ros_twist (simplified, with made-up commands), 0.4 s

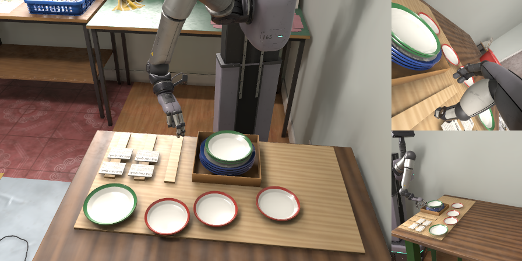R 351 -361 100, 24 6 -97, 95 19 24, 60, tips 13 3 104, 19 75 105, 5 76 105, -9 34 55. Base. Camera 1228 -450 796, -77 13 -62, 16 99 1

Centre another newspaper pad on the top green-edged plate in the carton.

twist: {linear: {x: -0.003, y: -0.223, z: -0.053}, angular: {x: -0.02, y: 0.32, z: -0.57}}
gripper: {position: 0.060}
thumb: {thumb_x: 0.000, thumb_y: 0.000, thumb_z: 0.000}
index: {index_x: 0.000, index_y: 0.000, index_z: 0.000}
middle: {middle_x: 0.000, middle_y: 0.000, middle_z: 0.000}
ring: {ring_x: 0.000, ring_y: 0.000, ring_z: 0.000}
cmd_vel: {linear: {x: 0.000, y: 0.000}, angular: {z: 0.000}}
